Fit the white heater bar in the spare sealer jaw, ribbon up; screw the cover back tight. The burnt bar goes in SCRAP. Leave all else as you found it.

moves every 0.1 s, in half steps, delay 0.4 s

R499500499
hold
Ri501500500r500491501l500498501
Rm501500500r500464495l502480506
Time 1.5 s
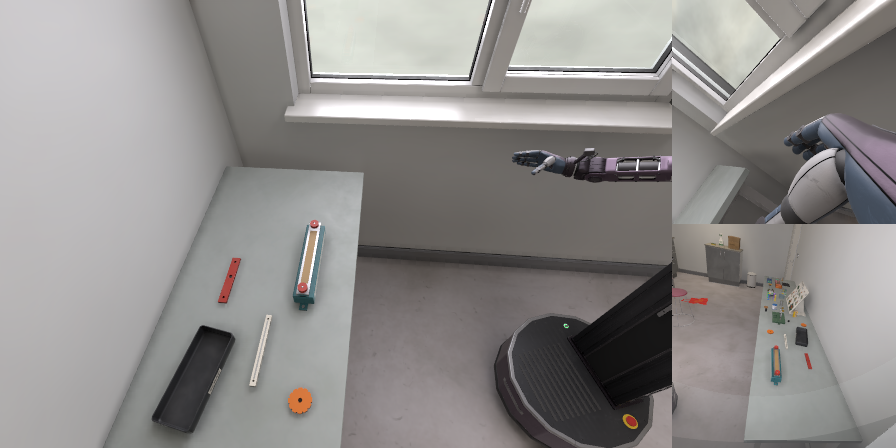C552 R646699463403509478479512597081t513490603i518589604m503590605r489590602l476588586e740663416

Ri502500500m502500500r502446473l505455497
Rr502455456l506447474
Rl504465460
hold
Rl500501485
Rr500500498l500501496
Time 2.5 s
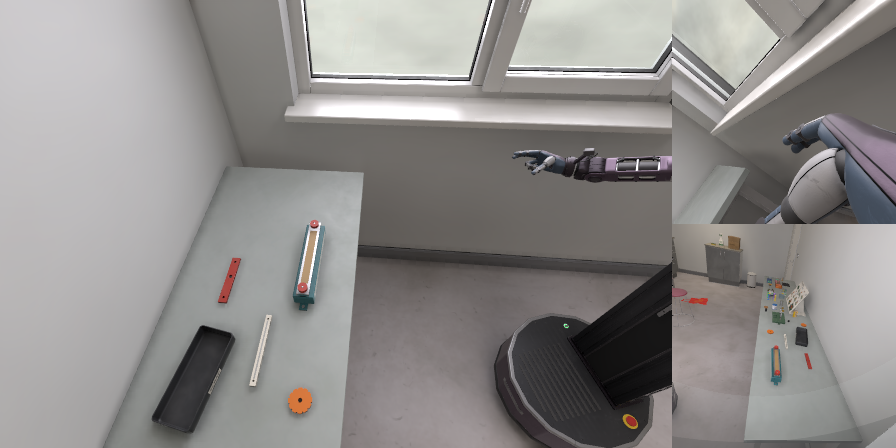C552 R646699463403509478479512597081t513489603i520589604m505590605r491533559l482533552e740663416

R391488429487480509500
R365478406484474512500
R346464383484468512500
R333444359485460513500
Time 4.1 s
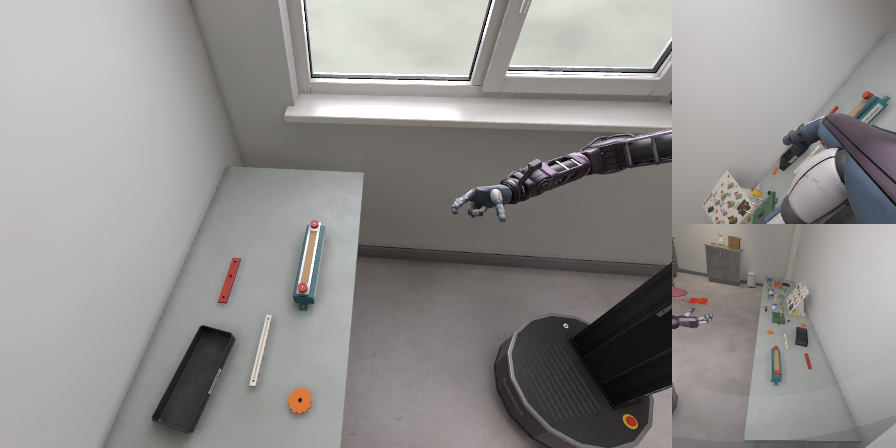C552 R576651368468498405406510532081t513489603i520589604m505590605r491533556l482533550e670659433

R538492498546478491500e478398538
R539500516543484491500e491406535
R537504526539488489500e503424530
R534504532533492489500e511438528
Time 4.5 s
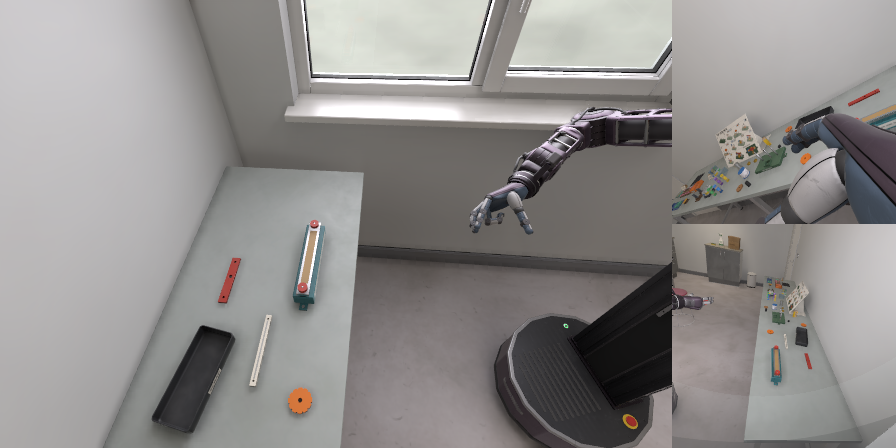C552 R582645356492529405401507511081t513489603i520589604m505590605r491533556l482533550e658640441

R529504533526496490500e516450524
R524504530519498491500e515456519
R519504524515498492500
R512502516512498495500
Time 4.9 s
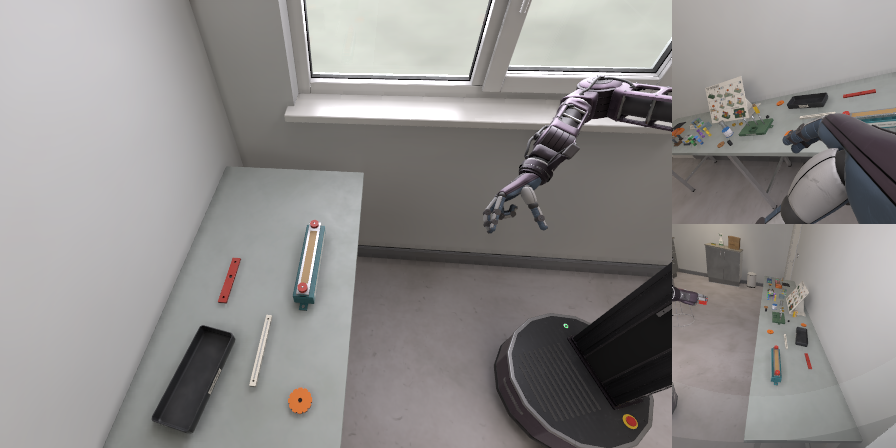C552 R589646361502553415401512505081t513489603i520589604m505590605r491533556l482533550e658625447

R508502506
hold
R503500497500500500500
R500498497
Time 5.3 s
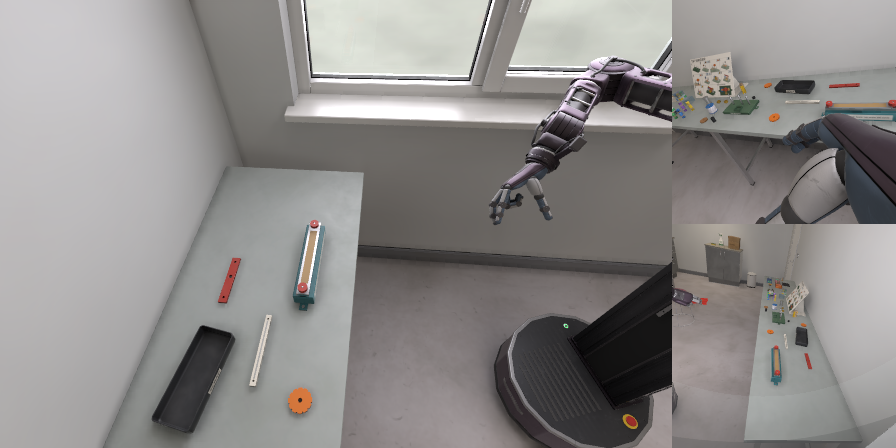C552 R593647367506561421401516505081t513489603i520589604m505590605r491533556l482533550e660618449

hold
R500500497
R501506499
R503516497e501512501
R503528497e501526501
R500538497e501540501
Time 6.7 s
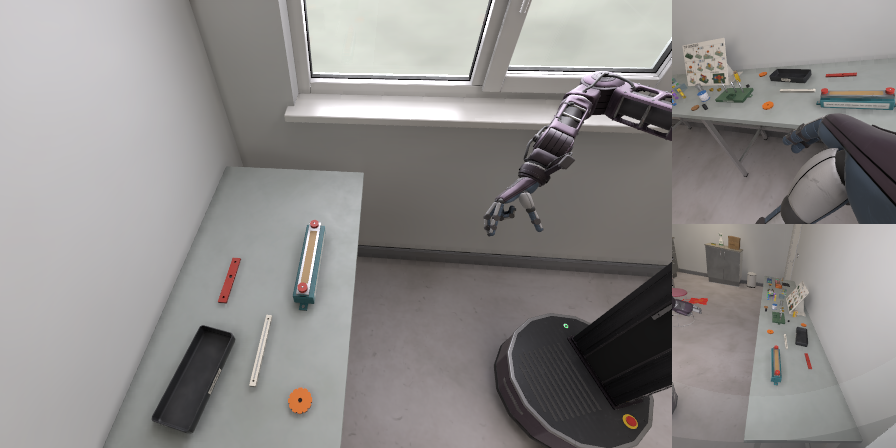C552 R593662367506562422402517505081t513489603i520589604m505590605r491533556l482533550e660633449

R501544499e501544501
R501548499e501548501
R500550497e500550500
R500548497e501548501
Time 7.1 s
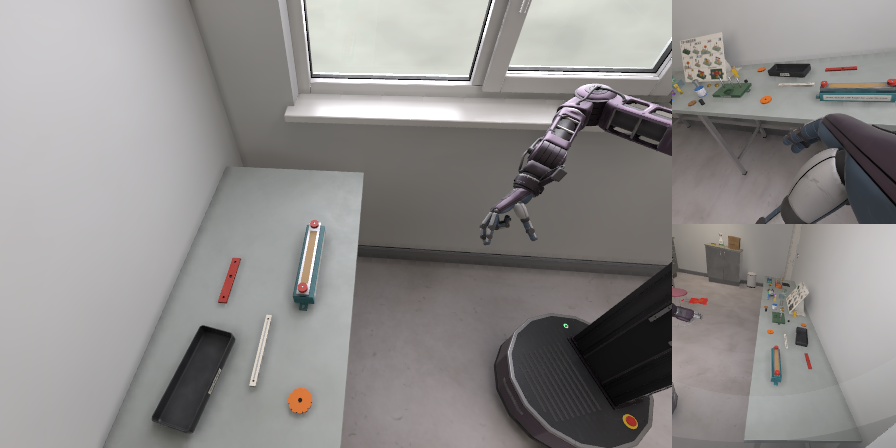C552 R593670367506562422402516505081t513489603i520589604m505590605r491533556l482533550e660640449

R503548497e501550501
R503550497e501550501
R501550499e501550501
R500548497e501550501
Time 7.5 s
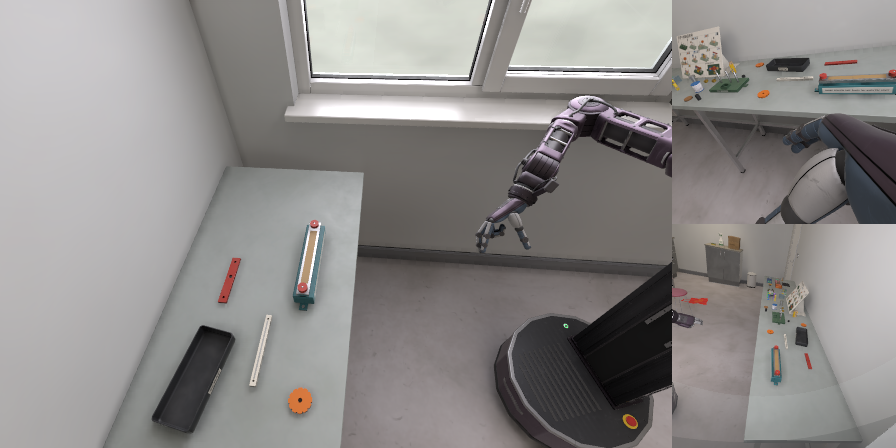C552 R593680367506562422401516505081t513489603i520589604m505590605r491533556l482533550e660649449

R500548497e501550501
R501544499e501548501
R501536499e501546501
R501524499e501532501
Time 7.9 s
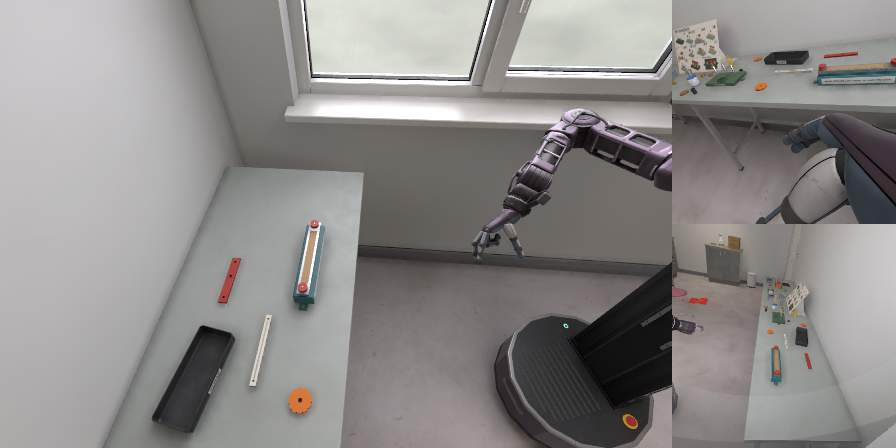C552 R593689367506562422402516505081t513489603i520589604m505590605r491533556l482533550e660659450

R502512496e501516501
hold
hold
R501502499
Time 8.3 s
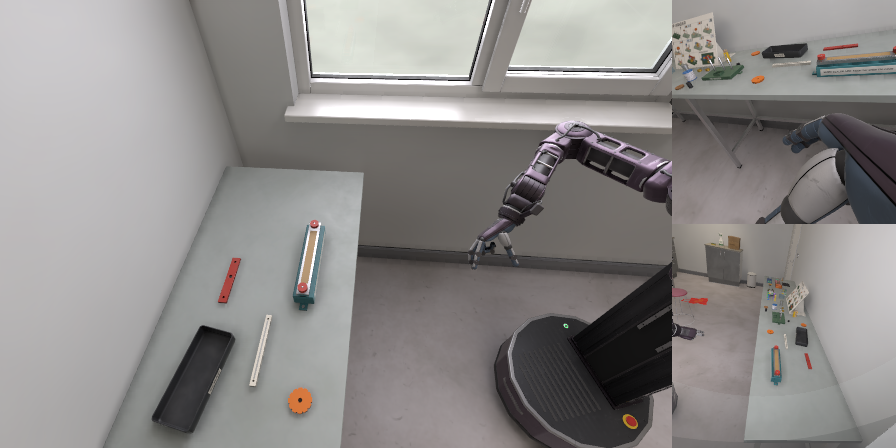C552 R593697367506562422402517505081t513489603i520589604m505590605r491533556l482533550e660668450

hold
hold
B501500500
B506500498
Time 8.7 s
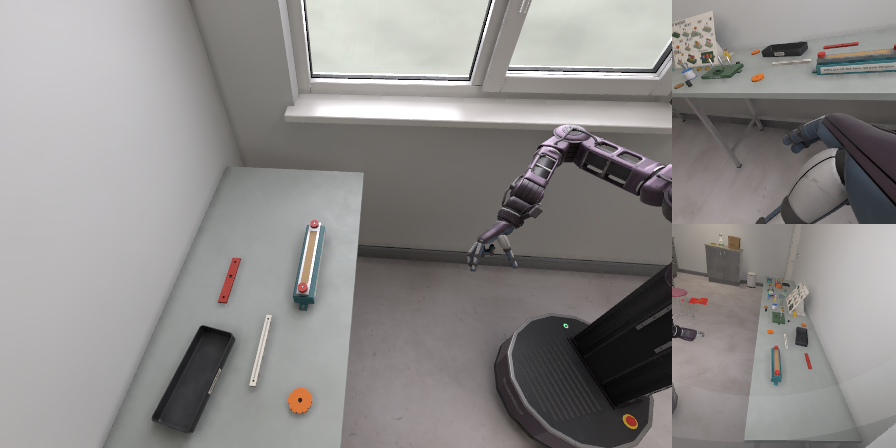C552 R593698367506562422401516505081t513489603i520589604m505590605r491533556l482533550e660668450

B514499495
B523498492
B531497489
B538497487
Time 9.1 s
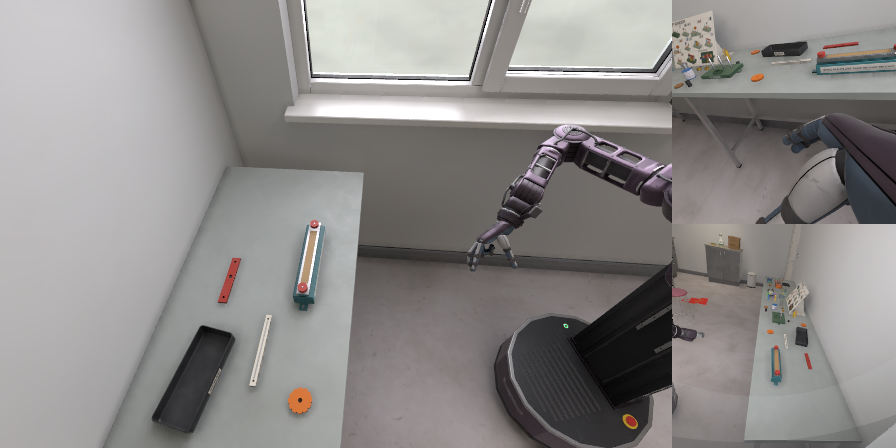C552 R592697367506562422401516506081t513489603i520589604m505590605r491533556l482533550e660668450

B546497484
B552496482
B558495480
B563495478
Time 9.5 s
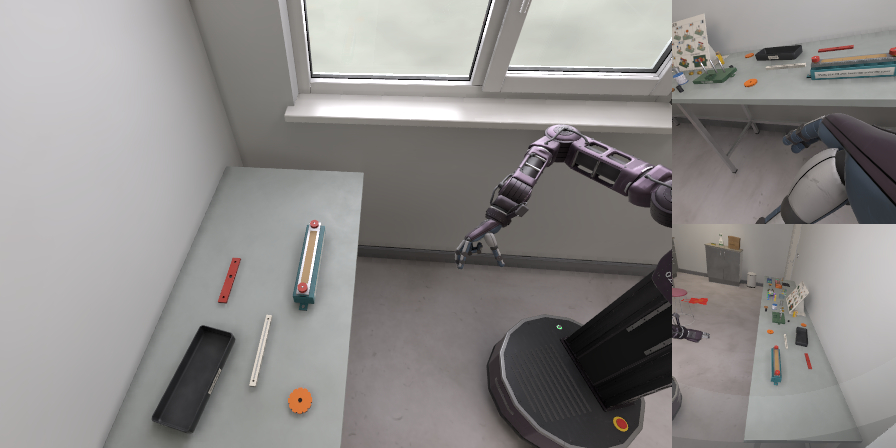C552 R581698370504562421402516508081t513489603i520589604m505590605r491533556l482533550e651668450

B566495477
B568494476
B571494476
B572494475
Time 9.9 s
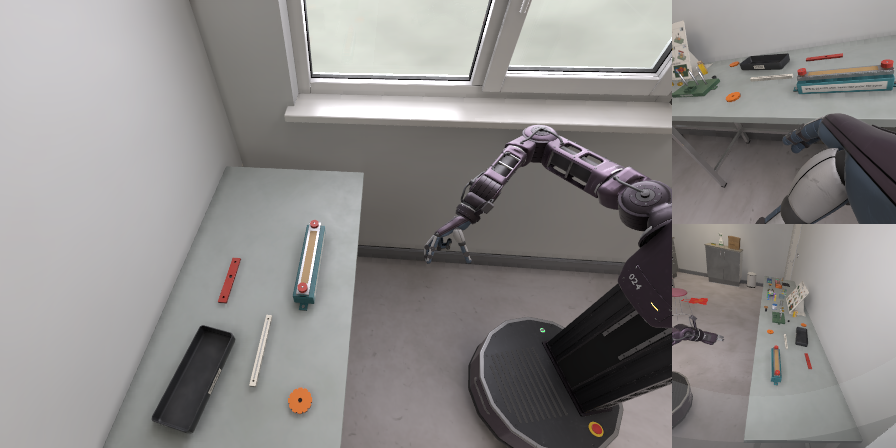C552 R556698376498562421403516515081t513489603i520589604m505590605r491533556l482533550e633668451

R499500499 B572494475
B571493475
B569494476
B567494477
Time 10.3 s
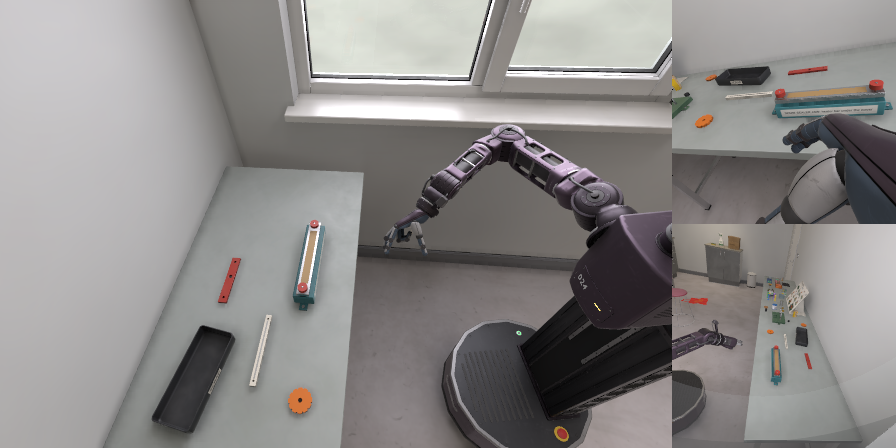C552 R532698383493562422404516521081t513489603i520589604m505590605r491533556l482533550e611668453

B563495478
B557495480
B552496482
B546496484
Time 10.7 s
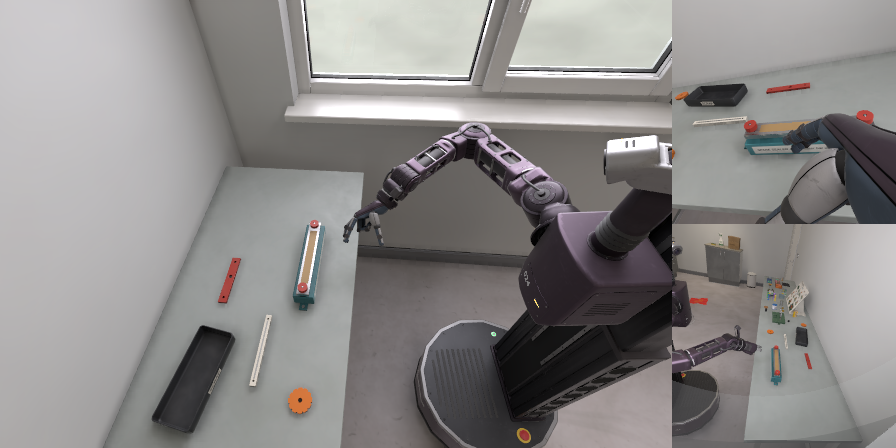C552 R505698393488562422405516528081t513489603i520589604m505590605r491533556l482533550e589668457

B539497486
B531498489
B523499492
B515499495
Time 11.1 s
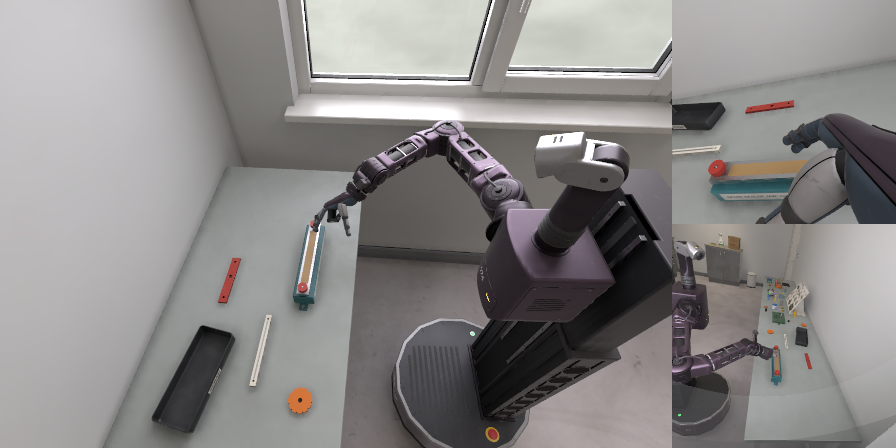C552 R485698402484562423407517533081t513489603i520589604m505590605r491533556l482533550e573668462

B507499498
hold
hold
hold
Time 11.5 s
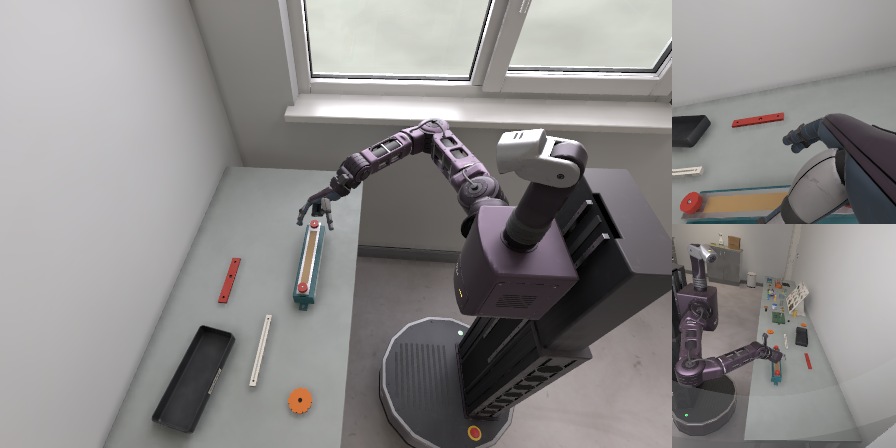C552 R476698406482562424408517535081t513489603i520589604m505590605r491533556l482533550e566668464

hold
hold
hold
hold
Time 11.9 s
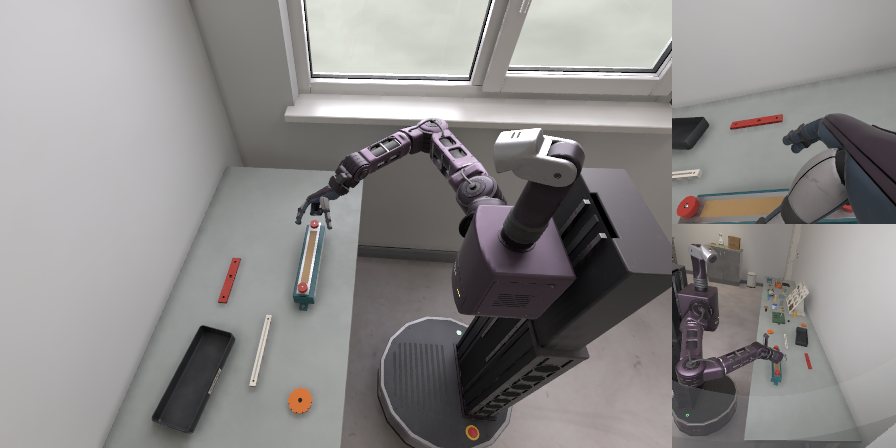C552 R476698406482562424408516535081t513489603i520589604m505590605r491533556l482533550e565668464

R500506506514502495500t500510501i500487501m500489500
R498512513527504492500t500512501i500485501m500488500
R496516517536506489500t500512501i500487500m500488500
R496516517537506488500t500512500i500490500m500488500
R496516517537506488500t500512500i500488500m500488500
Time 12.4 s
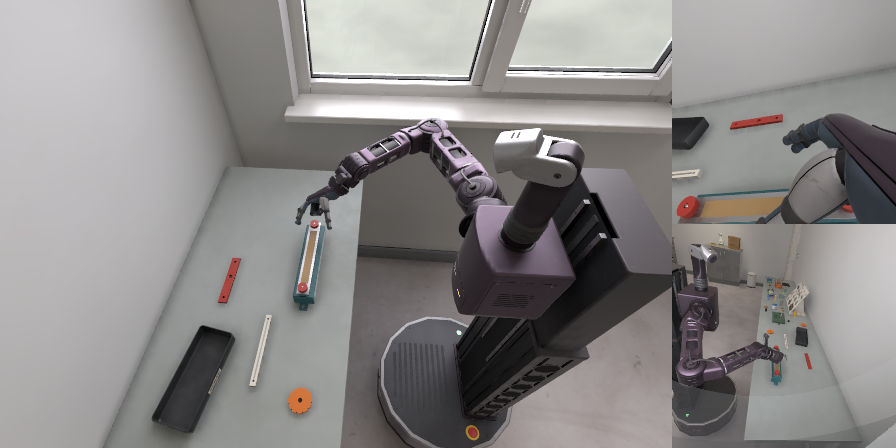C552 R476698406482562424408516536081t513490603i520589604m505589605r491533556l482533550e565668464

R495516518537506488500t500513500i500495500m500488500
R495516518537506488500t500505500i500495500m500495500
R496516517536506489500t500503500i500497500m500496500
R498518518536506489500t500499500i500499500m500499500
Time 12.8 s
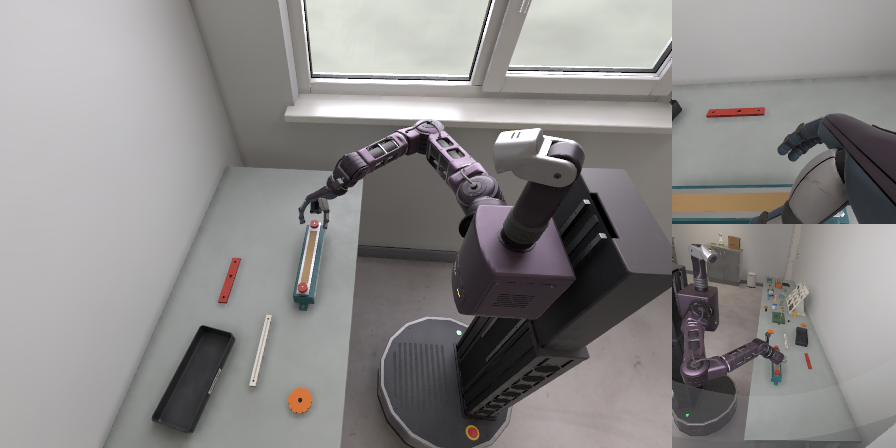C552 R476702411485581444411514543051t513507605i520569606m505571605r491533556l482533550e560669463

R496518517537506488500t501512498i500494499m500493498r500501499l501500499e464498487
R496518517537506488500t500502500i500499500m500499500r500501500l501500500e460486485
R495518515537506488500t501513498i500493499m500493499r500500499l500500499e458466486
R495518515537506488500t499496501i500502501m500502501r500500501l500500501e460446488
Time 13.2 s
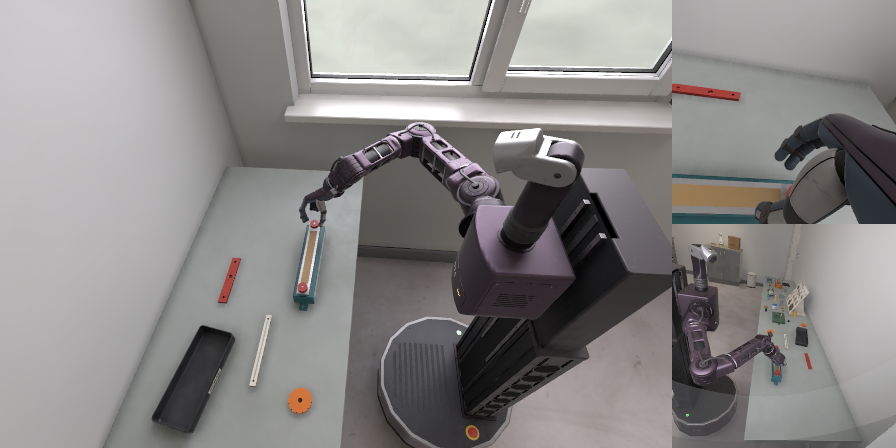C552 R475705415489592462413510549039t513513605i520564605m505565605r491533556l482533550e554671460

R496516517536506489500i500502500e458426486
R499510511524504494500e472444490
Rt500497500e489474497
hold
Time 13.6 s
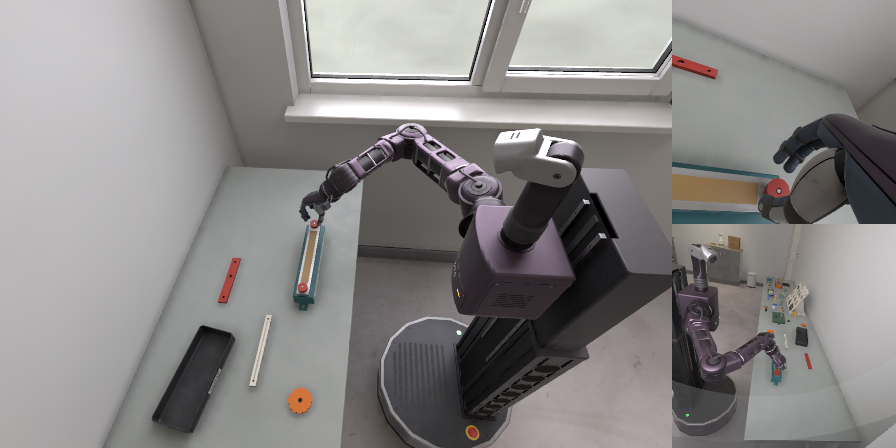C552 R474710420497599489416504555025t513522604i520560605m505560605r492534555l482533550e546665458

R501500499l500500499
hold
hold
hold
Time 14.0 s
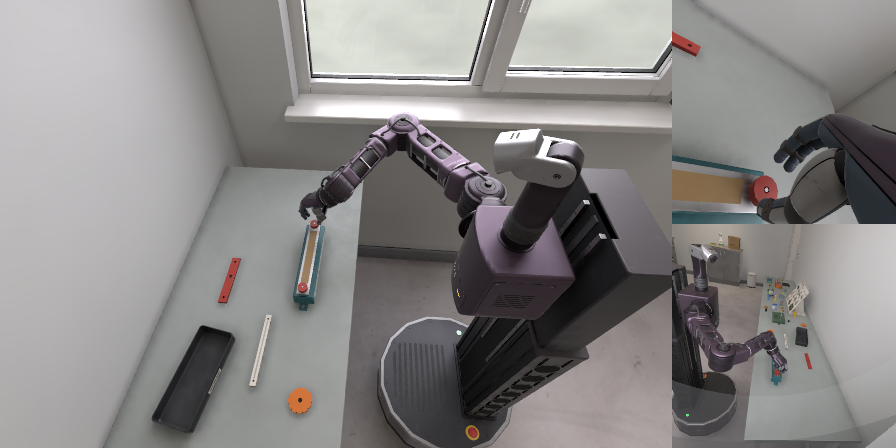C552 R474711422500600500417500556035t512516605i520563605m505563605r491534556l482533551e542658456

R502498496
hold
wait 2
R503512500
R504524502
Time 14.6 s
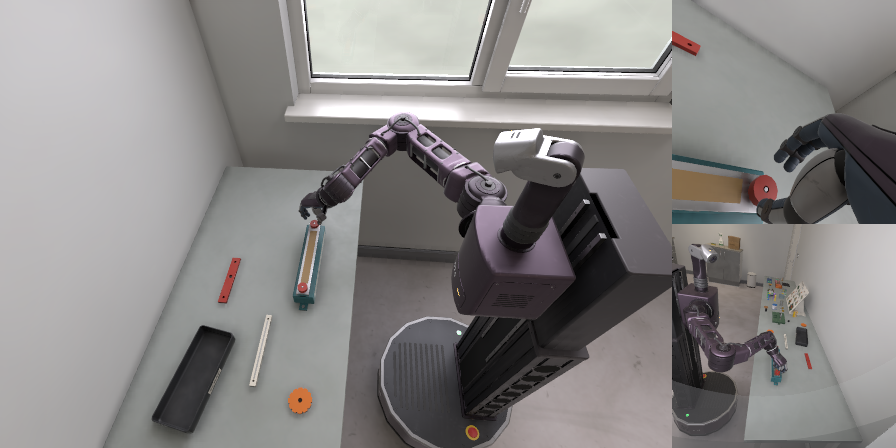C552 R474711422500600500417500556035t513516604i520563605m505563605r491534556l482533550e542658456

R504534502
R503532500
R501520499
hold
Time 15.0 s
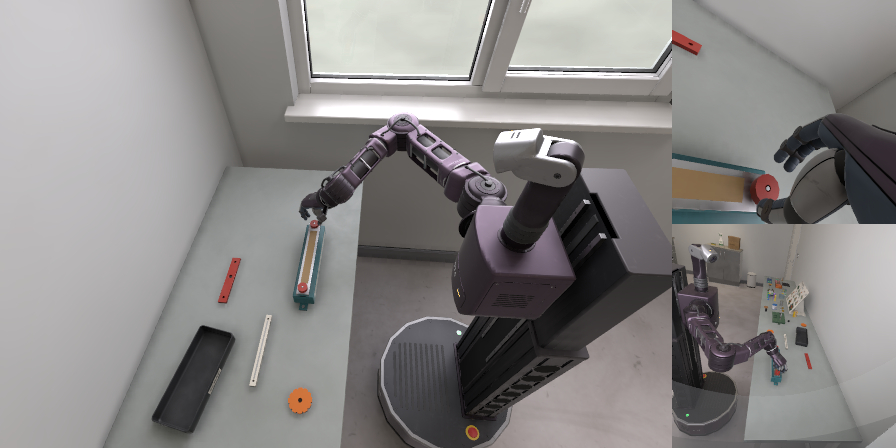C552 R474713422500600500417500556035t513516604i520563605m505563605r491534556l482533550e542659456

R501500499
Rt500505500i500495500m500495500
hold
Rt500505500m500495500
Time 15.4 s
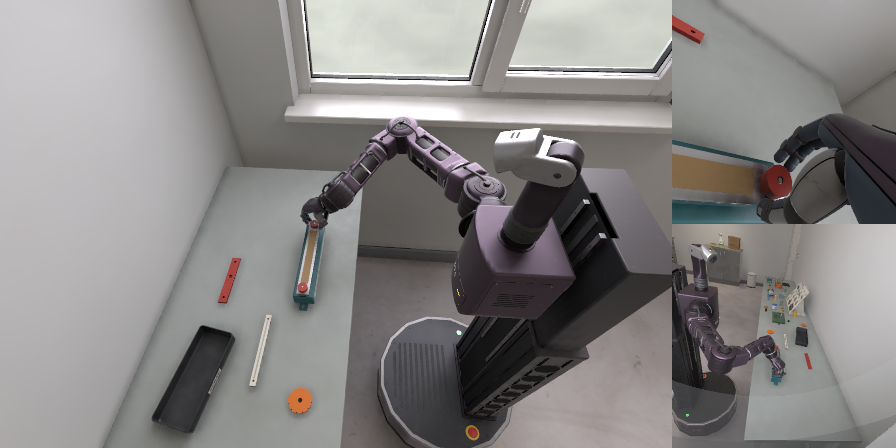C552 R474718422500600500417500556035t513516604i520563605m505563605r491534556l482533550e542661456

Rt500504500i500496500m500495500
Rt500499500i500496500m500495500
Rt500499500i500496500m500495500
Rt500505499i500499500m500497499r500500499
Rt501517496i499494498m500493497r500500498l500500499
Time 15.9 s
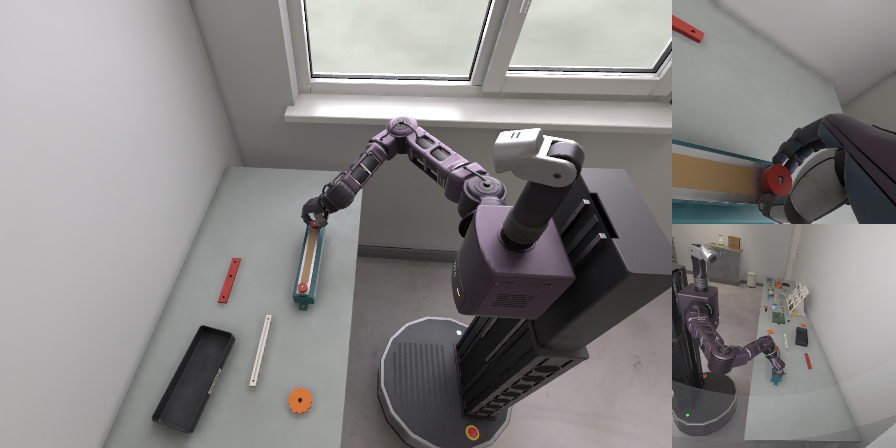C552 R475718423500600500417500556026t513520605i520559605m505558605r491534556l482533550e542661456

Rt503528491i498489496m499488494r500500497l501500498
Rt503529488i498486495m499486493
R500498497500496500500t504529488i498485495m499485493r500500498l501501498
R500498497500466500500r500500498l501500498
R500498497500438500500t504528489r500500498
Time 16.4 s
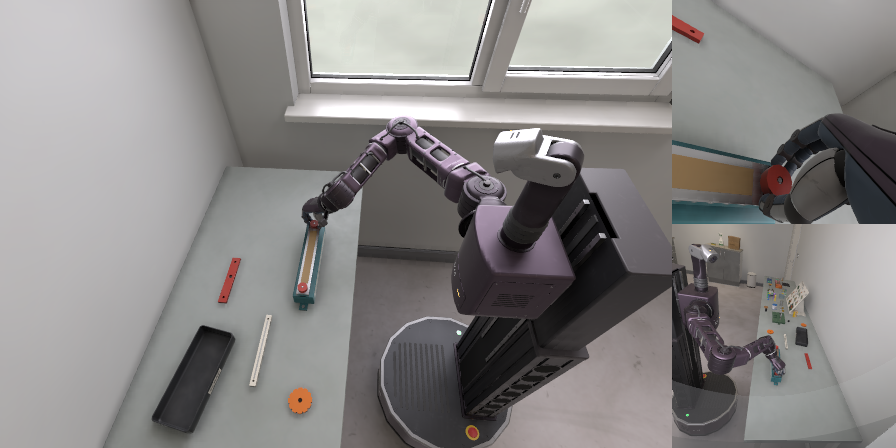C552 R474718423500600500417500556022t512521604i520556605m505555606r492534555l482533549e542661456

R501498499501446501500r500500498l500500498
R501498499501474501500
R500498497t500525491i499487496m501488495r500500498l500500498
Rt498520494i499489497m501491497r500500498l500500498
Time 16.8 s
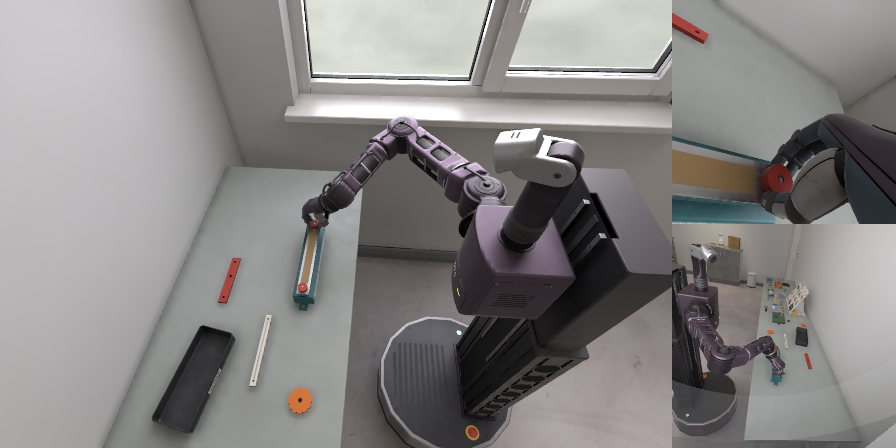C552 R475718423500600500408500539020t514523604i519556605m504554605r492534552l483533547e546661458

Rt498521493m501490496
R500498497500482500500t499526491i498487496m500488495r500501498l500501499
R500500497500448500500t500526490m500487494
R501498499500438500500
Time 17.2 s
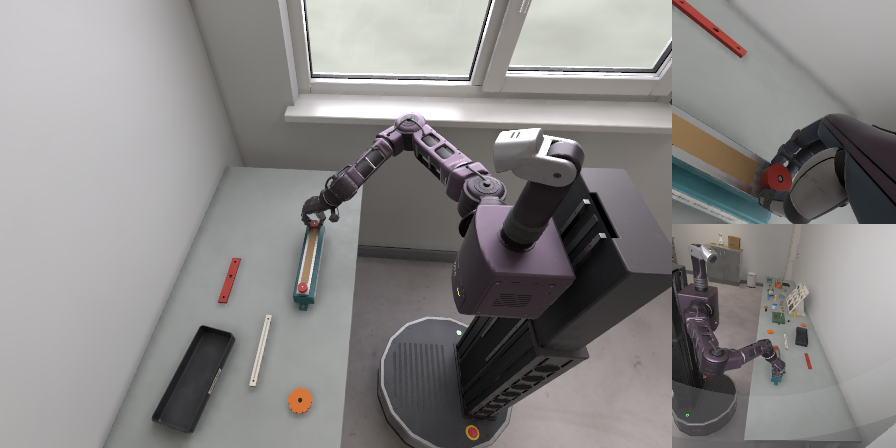C552 R475718423500600501404500528020t515523604i520556605m504554605r492534550l482533545e548661459

R501498499500460500500t502526490r500501499l500501499
R501498499500486500500t502527489i498486495
hold
Rr499501499
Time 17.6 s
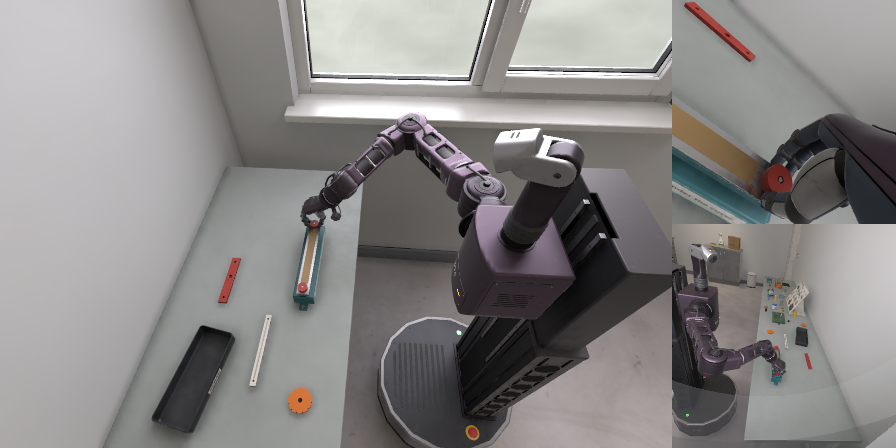C552 R474718422500600500400500509020t512522604i520555605m505554605r492534548l482534543e552660461

R500498497500496500500
R500500497500478500500
R501500499500460500500t501521493i498490497m500490496
R501498499500466500500t500507498i499497499m500496499
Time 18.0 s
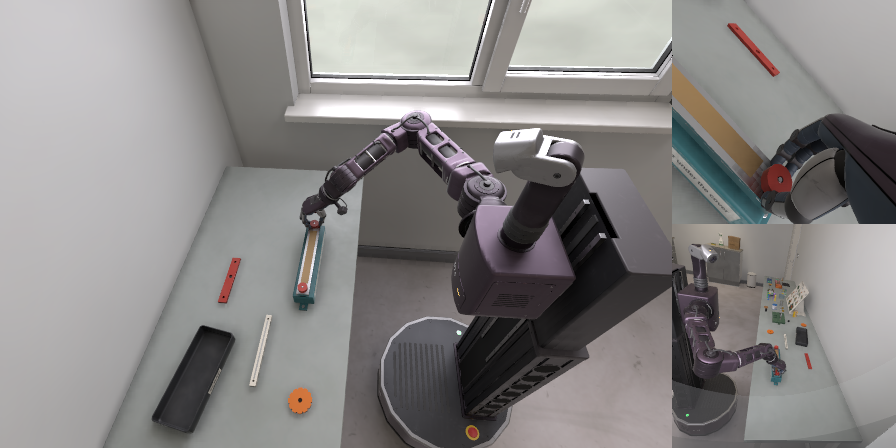C552 R475718423500600500400500497020t512523604i521555605m505555605r492535547l482535543e553660461

R501498499500482500500t500499500i500501500m500501500
Rt500497500i500503500m500503500
Rt499495500i500505500m500505500
Rt500495500i500506500m500507500r501499504l500499503
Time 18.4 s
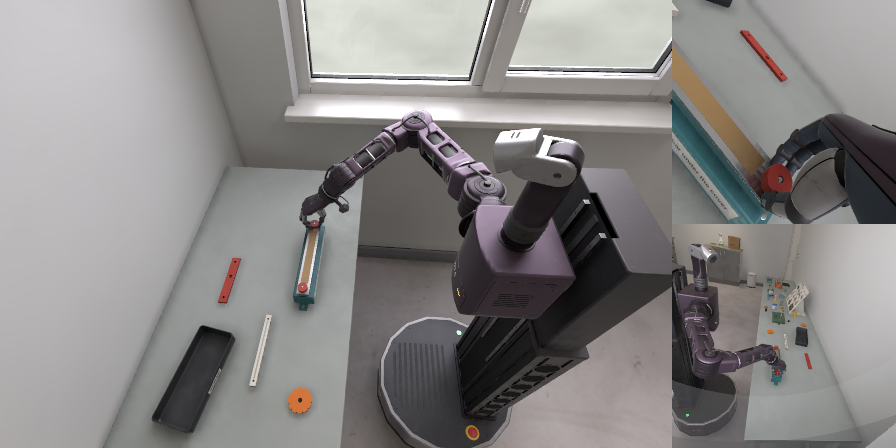C552 R475718423500600500402500479020t513522604i521556605m505555606r491536547l482535543e554660461

Rt500497500i500503500m500505500r500499503
Rm501502499r500499506l501498505
R497500500500502500500i499499500r500500503l500499502
R483500505500506500500r500500503
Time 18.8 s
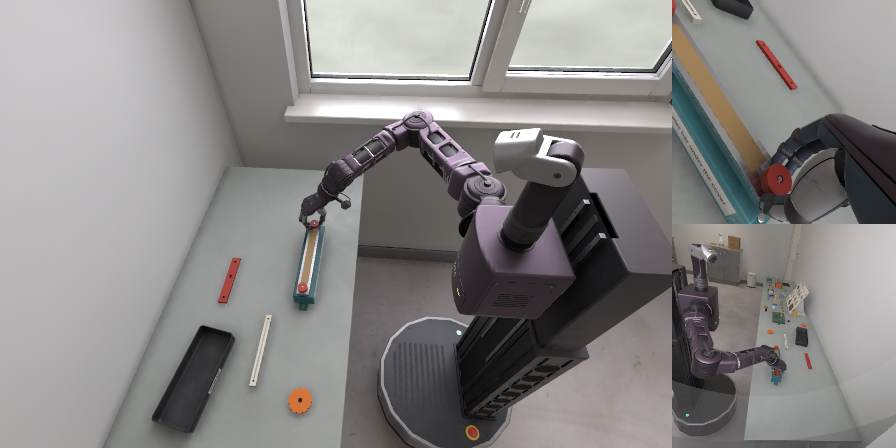C552 R475718423500600500403500477028t513519604i521560605m505559606r491536547l482535543e554660461

R467500511500508500500r500500502l500500501
R461498511501510501500
R463498506501512501500t499504500r500500502
R468500494501512501500t500508499l501500501
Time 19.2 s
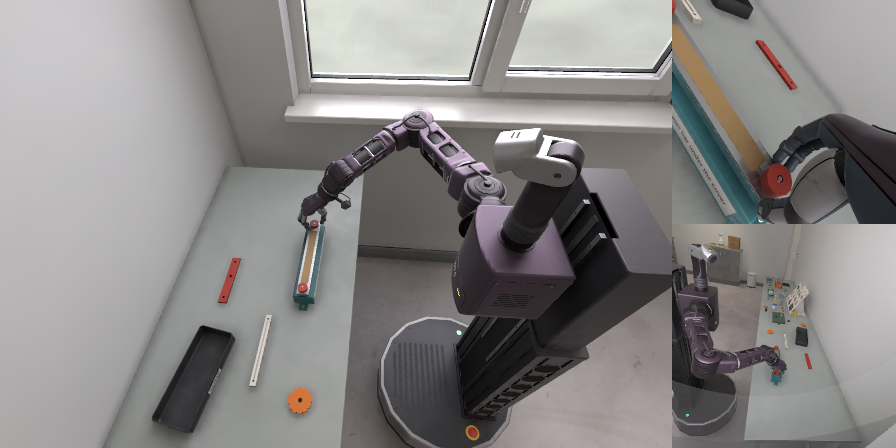C552 R474718423500600500402500478033t513516604i520561605m506562605r492535552l482533547e553660461

R473500482500512500500t502510499l500500501e470494487
R485498471500512500500t504510499r500499501l500500501
R496498466500512500500t507509500l500500502
R512498468500512500500t509505500
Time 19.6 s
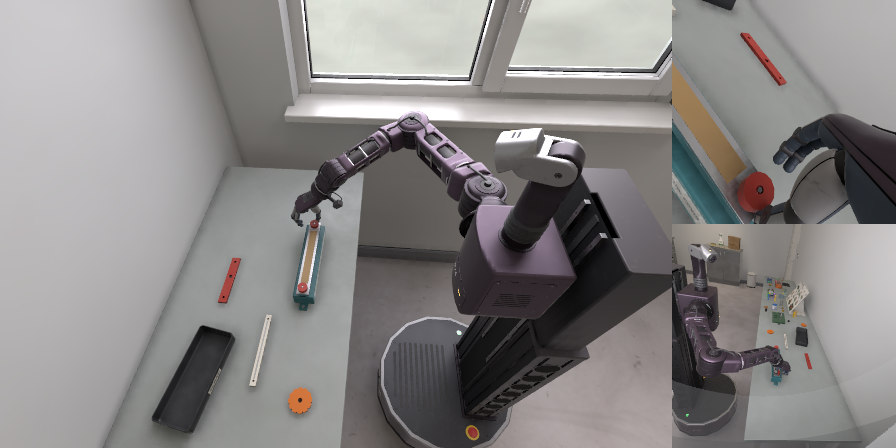C552 R468718425500600500401500484039t510510605i520561605m506562605r491534554l482533548e548660459

R524500476500512500500t508500501
R532500490500514500500t505497501
R532500503500514500500t501495501
R529500517500512500500t498493501
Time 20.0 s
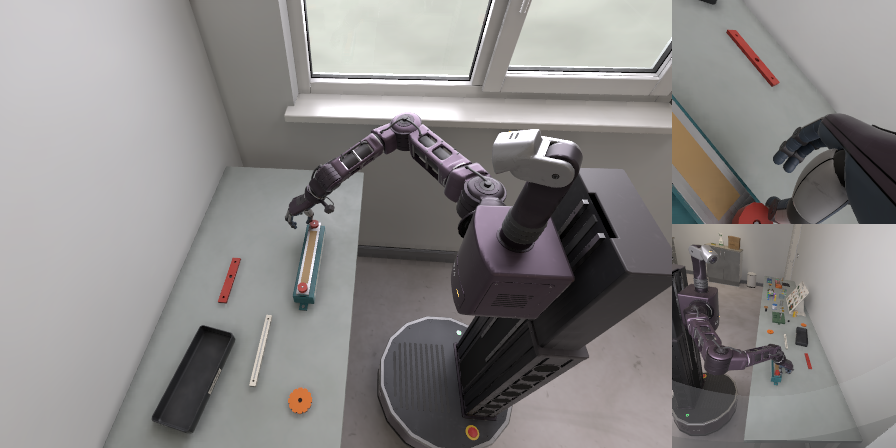C552 R465718421500600500400500492025t510523603i520561605m506562605r492534556l482533550e544660457

R521498527500512500500t496492501
R508500533500512500500t494492501
R494500535500512500500t491494501
R480500529501512501500t489499500
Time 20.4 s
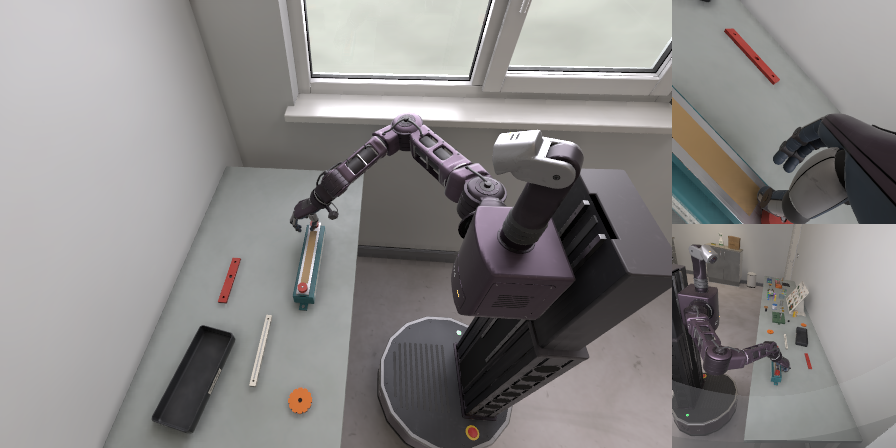C552 R470718420500600500400500501026t519523604i520561605m506562605r492534556l482533550e548660459

R472498520501512501500t490505499
R467498502500510500500t494508499
R471498489500510500500t498508499
R480498478500512500500t502507499
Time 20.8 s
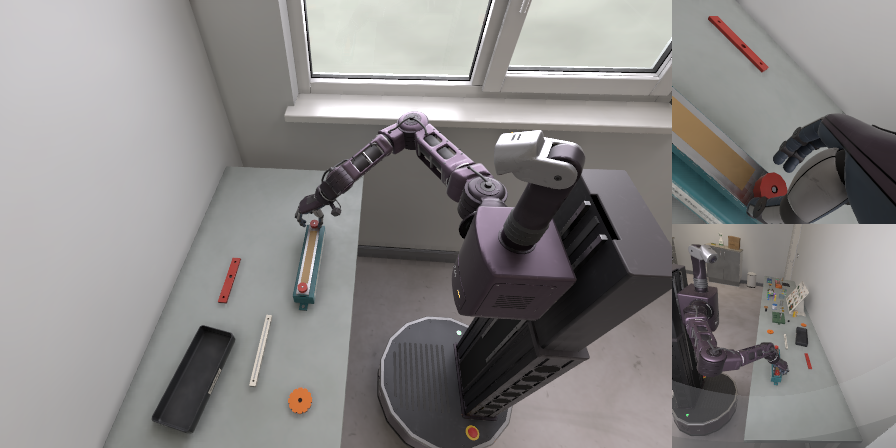C552 R471718425500600500400500509040t516509605i520561605m506562605r492534556l482533550e550660460

R490498471501512501500t505507500
R502498469500512500500t508505500
R516500470501512499500t509501501
R528500480501512499500t509496502
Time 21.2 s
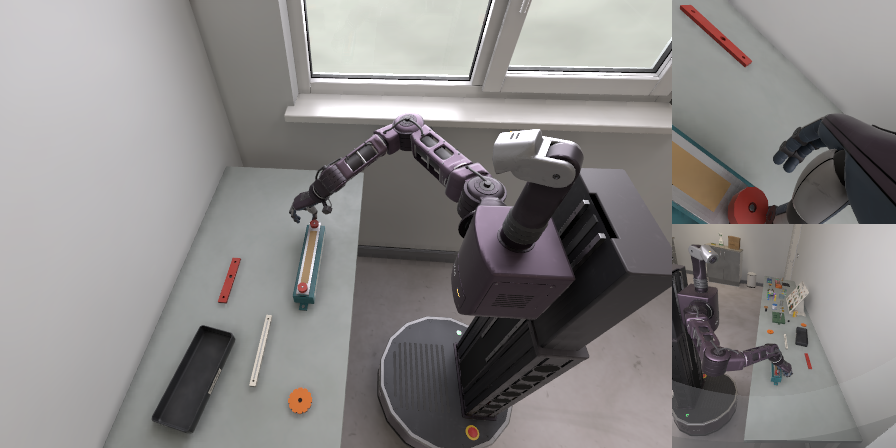C552 R465718426500600500401500517033t504516603i520561605m506562605r492534556l482533550e545661458

R535500491500512500500t508491502
R534502507500512500500t505488502
R531502520500512500500t500487502
R520502531500512500500t496488502e519492510
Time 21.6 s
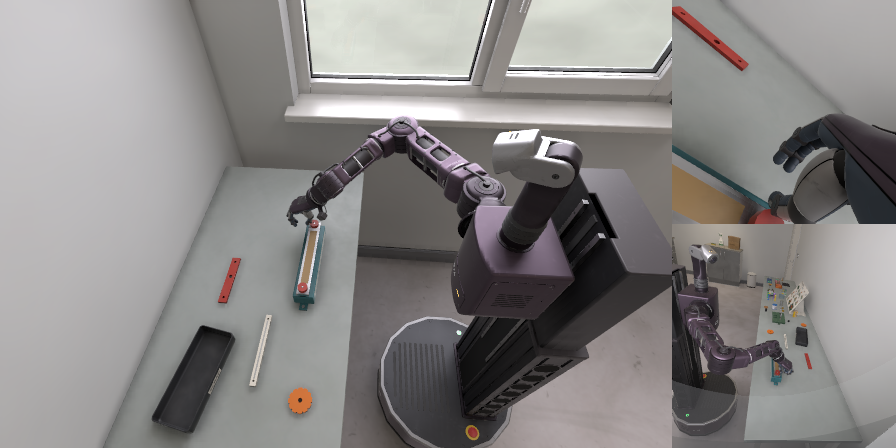C552 R466717421500600500403500524022t510527602i520561605m506562605r492534556l482533550e543661456

R508502536500512500500t493491501e514492506
R493500534501512499500e504498502
R480500526501512499500t491503500e490502495
R471500513500512500500t491508500
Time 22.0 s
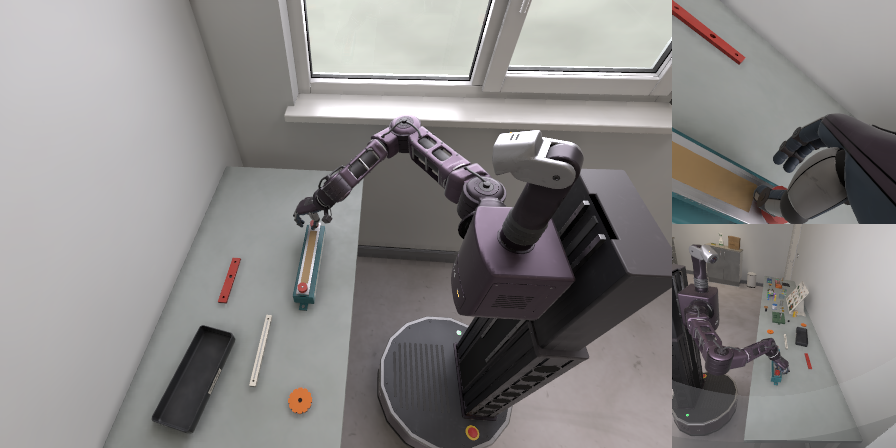C552 R472717423500600500405500532034t522515605i520561605m506562605r492534556l482533550e546661458

R469500501501512501500t494513499
R474498486501512501500t499515499
R482498474501512501500t504515499
R493498468500512500500t508511500
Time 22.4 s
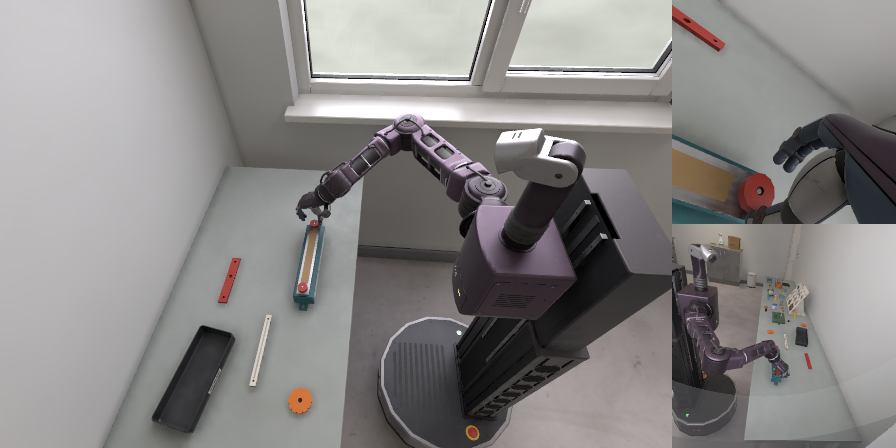C552 R469717428501600500408501540045t510504605i520561605m506562605r492533556l482533550e545660458

R507500466500512500500t511505501
R521500473500512500500t510499502
R532502482500512500500t508494502e501490501
R543502494500512500500t505490502e510482508
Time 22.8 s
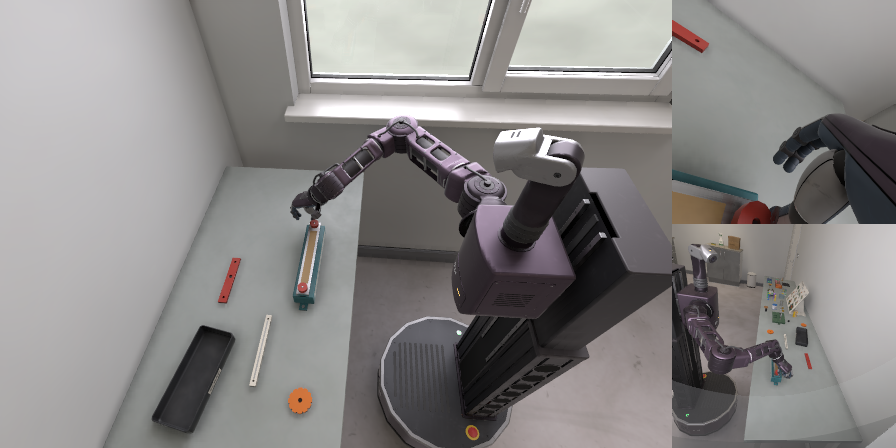C552 R466717427500600500411500546027t504521603i520561605m506562605r492534556l482533550e540661455

R547502501501512499500t501487502e516482512
R537502505t497486502e515492511
Rt493489501e508496506
Rt494496500
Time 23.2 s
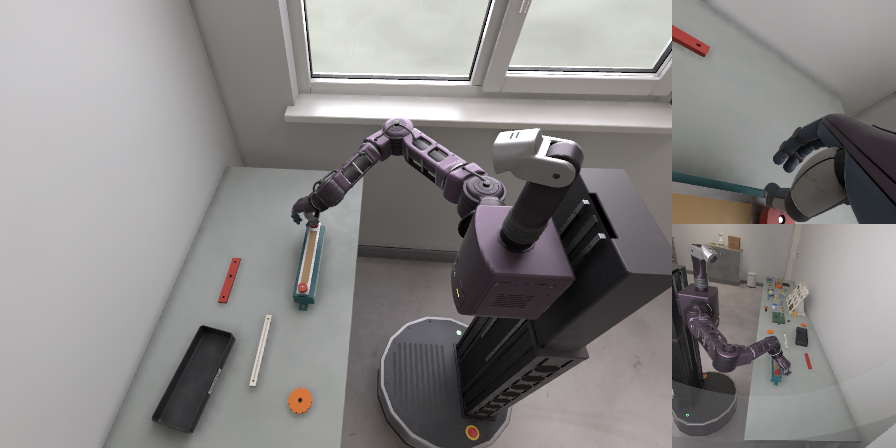C552 R469717422500600500416500554021t519527603i520561605m506562605r492533556l482533550e539659455

Rt496501500
R500498497500500500500
R498498507t499503500
R494498524
